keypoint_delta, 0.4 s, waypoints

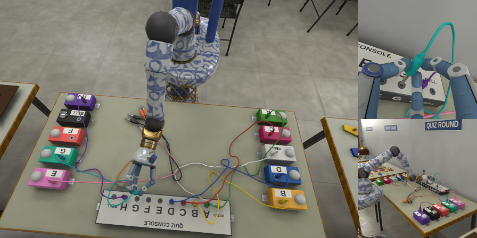R -128 708 111, -23 24 -94, -97 2 24, 16, tips 0 -18 146, 12 7 144, -13 7 145. Base. Camera 844, 3 87 49, 100 -3 0

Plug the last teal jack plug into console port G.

R496520489485482501514481493t500518491i489488492m512487491
